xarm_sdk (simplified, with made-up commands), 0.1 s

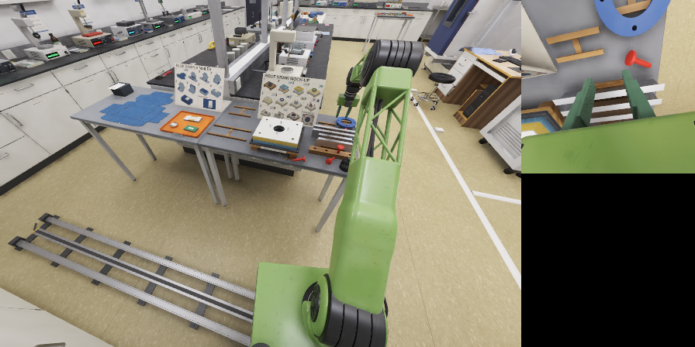R 1064 -221 109, 4 -1 -100, -14 -99 0, 45. Base. Head 5 49. Camera 18 202 704, 66 6 -75, 9 -100 0
arm.set_servo_cartesian([1064.4, -220.5, 108.7, 179.8, -2.5, -7.9])
arm.set_gripper_position(367)
base.move(0.0, 0.0, 0.0)
head.move(5.2, 48.7)

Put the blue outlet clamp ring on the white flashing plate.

arm.set_servo_cartesian([1108.7, -259.7, 98.7, 180.0, -3.9, -9.7])
base.move(0.1, 0.1, 0.0)
